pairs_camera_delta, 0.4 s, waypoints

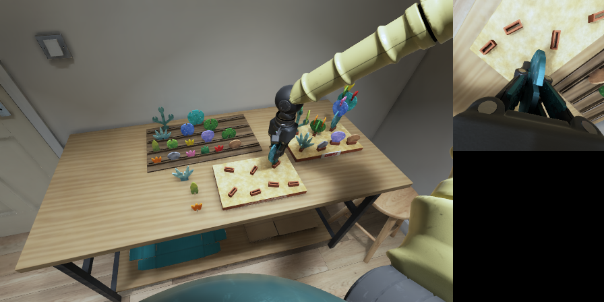R 190 7 827, 0 70 71, -68 -52 51, 4. Base. Camera 701, 0 -70 -71

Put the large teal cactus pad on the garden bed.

position x=+12 y=+2 z=+19 rotation rx=-0.2 ry=-0.6 rz=-0.4 grip=-4 | base forward=+0 left=+0 turn_left=+0.0
